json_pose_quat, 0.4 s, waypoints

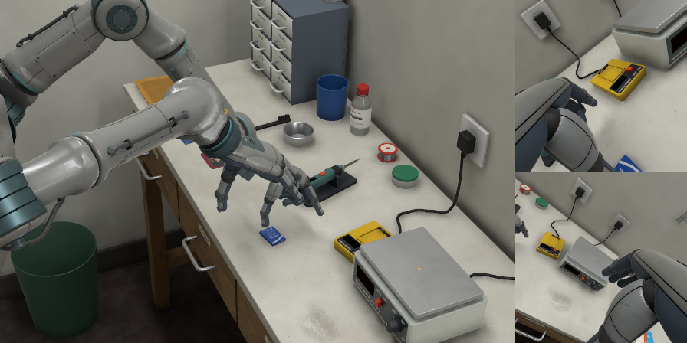R 542 0 319, 0 0 -100, 95 32 0, 93, tips 15 -10 122, 21 103 119, 4 105 123, -13 105 119, -28 101 98. L 610 277 58, 9 -16 -98, -98 -21 -5, 65, tips 16 10 122, 16 -104 118, 6 -36 87, -9 -31 78, -18 -32 70. Camera 563 -1080 1148, -2 81 -58, 100 2 0
{"right": {"position": [0.542, 0.000, 0.319], "rotation": [0.000, -0.581, -0.814, -0.001], "gripper": 0.093, "thumb": [0.015, -0.010, 0.122], "index": [0.021, 0.103, 0.119], "middle": [0.004, 0.105, 0.123], "ring": [-0.013, 0.105, 0.119], "little": [-0.028, 0.101, 0.098]}, "left": {"position": [0.610, 0.277, 0.058], "rotation": [0.036, 0.772, -0.629, 0.086], "gripper": 0.065, "thumb": [0.016, 0.010, 0.122], "index": [0.016, -0.104, 0.118], "middle": [0.006, -0.036, 0.087], "ring": [-0.009, -0.031, 0.078], "little": [-0.018, -0.032, 0.070]}}

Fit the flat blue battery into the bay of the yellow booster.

{"right": {"position": [0.543, 0.000, 0.319]}, "left": {"position": [0.649, 0.273, 0.058], "rotation": [0.026, 0.680, -0.731, 0.055], "index": [0.015, -0.103, 0.118], "middle": [0.006, -0.037, 0.087]}}
